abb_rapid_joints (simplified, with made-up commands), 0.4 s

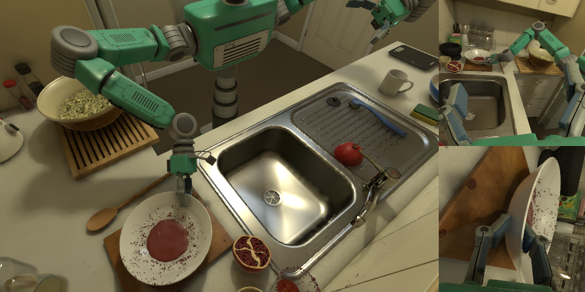R joints 144 64 14 121 29 59 39, 545 -545 219, 72 -43 -54, 27 -55 79, 6. L joints 141 30 36 89 46 -70 98, 500 87 546, -20 -98 -7, -91 15 39, 116. Torso joints 279. Base. Camera 818 -628 808, -51 37 -78, 58 82 1
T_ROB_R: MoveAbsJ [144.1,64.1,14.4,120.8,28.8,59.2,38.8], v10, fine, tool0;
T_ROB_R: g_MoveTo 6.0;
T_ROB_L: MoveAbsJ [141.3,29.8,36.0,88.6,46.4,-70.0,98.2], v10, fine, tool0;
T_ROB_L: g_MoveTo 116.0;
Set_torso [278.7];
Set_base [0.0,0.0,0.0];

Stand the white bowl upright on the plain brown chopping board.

T_ROB_R: MoveAbsJ [144.0,63.9,14.4,120.8,28.7,59.5,38.7], v10, fine, tool0;
T_ROB_R: g_MoveTo 30.2;
Set_base [-0.2,0.0,0.0];
